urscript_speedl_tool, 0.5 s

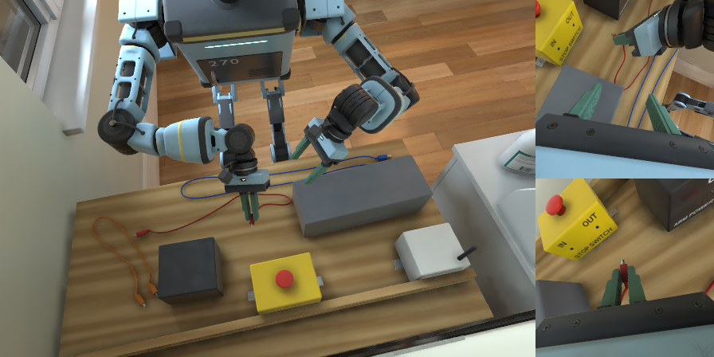R -92 804 365, 8 72 -69, -96 23 13, 11. L 46 714 455, -55 80 -23, -39 0 92, 72. Base. Camera 869, -5 86 51, 100 6 0

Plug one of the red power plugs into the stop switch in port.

speedl(in_tool([0.014, -0.169, 0.098, 0.51, -0.15, -0.26]), a=5) # right
rq_move(254) # right
speedl(in_tool([0.000, 0.000, 0.000, 0.00, 0.00, 0.00]), a=5) # left
rq_move(88) # left
set_base([0.000, 0.000, 0.000])
